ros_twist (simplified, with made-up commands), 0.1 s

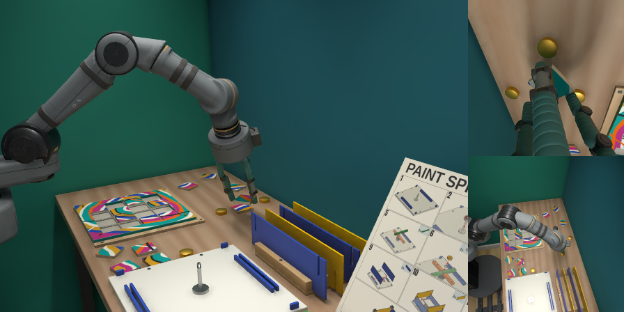R 703 -91 74, 32 24 -92, -72 -57 -40, 56. Base. Camera 138 -1195 522, 42 87 -27, 89 -45 -5

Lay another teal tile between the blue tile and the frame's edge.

twist: {linear: {x: -0.239, y: 0.093, z: 0.010}, angular: {x: 0.00, y: 0.03, z: 0.78}}
gripper: {position: 0.054}
cmd_vel: {linear: {x: 0.000, y: 0.000}, angular: {z: 0.00}}
